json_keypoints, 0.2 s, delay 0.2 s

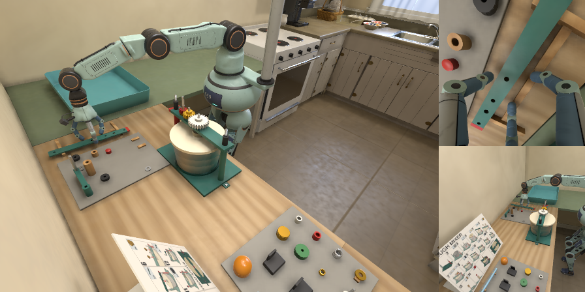R 688 -94 26, 1 14 -99, -7 -99 -14, 72, tips 0 -44 147, 38 22 146, -38 22 147. Base. Camera 828 817 661, -55 -53 -64, -74 67 7
{"arm": {"points": [686.2, -111.0, 144.6, 690.7, -48.9, 32.2, 684.6, -139.6, 19.3], "thumb": [0.0, -43.8, 146.7], "index": [38.1, 22.2, 146.4], "middle": [-38.0, 22.0, 146.6]}, "base": [0.0, 0.0, 0.000]}

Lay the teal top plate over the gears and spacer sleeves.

{"arm": {"points": [686.2, -111.0, 144.7, 689.5, -66.6, 29.8, 685.8, -122.0, 21.9], "thumb": [0.0, -17.6, 151.1], "index": [31.1, 18.2, 146.4], "middle": [-31.0, 18.0, 146.6]}, "base": [0.0, 0.1, 0.000]}
